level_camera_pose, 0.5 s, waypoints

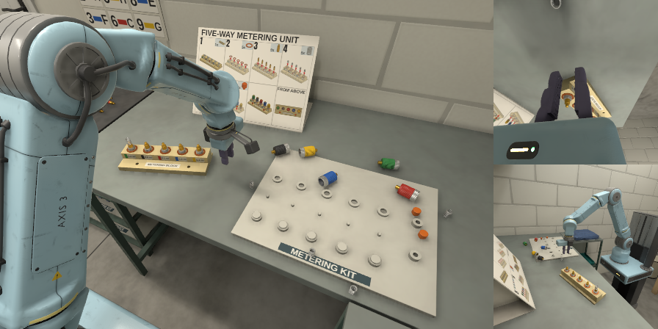R -82 497 527, 1 100 1, -42 1 -91, 19. Base. Camera 599, -4 70 71, 100 5 0
R480624382501600501458501409019 B500500500

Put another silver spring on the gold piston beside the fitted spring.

R494636376501600501458502409019
